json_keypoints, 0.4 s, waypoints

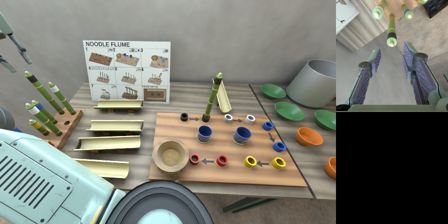R 731 431 293, 16 16 -97, -70 71 0, 41. Base. Head -8 48. Camera 234 -11 519, 66 -9 -74, -14 -99 0
{"arm": {"points": [712.3, 411.6, 410.1, 752.6, 409.0, 293.0, 709.8, 452.3, 293.2]}, "base": [0.0, 0.0, 0.000], "head": [-0.140, 0.839]}

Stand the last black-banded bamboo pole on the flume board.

{"arm": {"points": [713.2, 411.1, 340.5, 753.6, 408.6, 223.5, 710.8, 451.9, 223.6]}, "base": [0.0, 0.1, 0.000]}
